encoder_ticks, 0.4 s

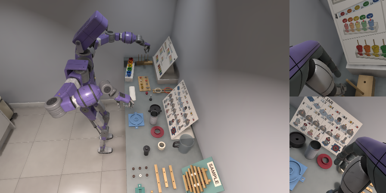R joints 92 111 -70 133 -93 66 -154, 292 -390 1192, 0 0 -100, 100 0 0, 56, tips 15 11 124, 24 82 125, 6 82 126, -10 40 66. L joints 77 62 -77 63 52 -52 52, 555 544 1030, 6 5 -100, -79 -61 -8, 7, tips 15 -31 124, 15 -63 126, 6 -44 74, -10 -40 66. Torso joints 541. Base. Camera 310 -1147 2070, 10 69 -72, 99 -10 4
3091,3313,1257,3566,991,2799,293,56,15,11,124,24,82,125,6,82,126,-10,40,66,2925,2753,1172,2763,2644,1461,2634,7,15,-31,124,15,-63,126,6,-44,74,-10,-40,66,541,0,0,2048

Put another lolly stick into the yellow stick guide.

3091,3313,1256,3566,991,2799,292,56,15,11,124,24,82,125,6,82,126,-10,40,65,2917,2737,1171,2737,2629,1472,2652,7,15,-30,124,15,-63,126,6,-44,74,-10,-40,66,541,0,0,2048
